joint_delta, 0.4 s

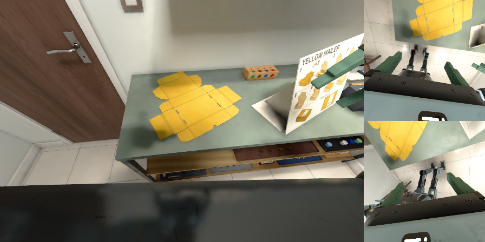R joints 99 76 -40 112 123 -106 50, 381 -346 281, -3 45 -89, -6 -89 -45, 110. L joints 156 4 -82 63 124 -115 70, 432 -1 461, 0 0 -100, 0 -100 0, 110. Torso joints 413. Base. Head -1 55. Camera 182 -2 468, 57 -1 -82, -2 -100 0

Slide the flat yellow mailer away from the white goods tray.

R643379346501453486517500 L499501500502500501501500 B500500500 E500499
